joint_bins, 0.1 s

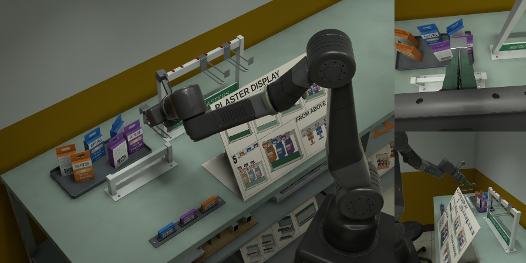R joints -26 23 95 -56 40 -96, 630 101 230, 69 -26 -68, -35 -94 0, 3. Torso joints 370. Base. Camera -143 1178 1363, 37 -64 -67, -87 -49 -2

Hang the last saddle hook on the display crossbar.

138 122 129 136 124 112 0 128 128 128 128
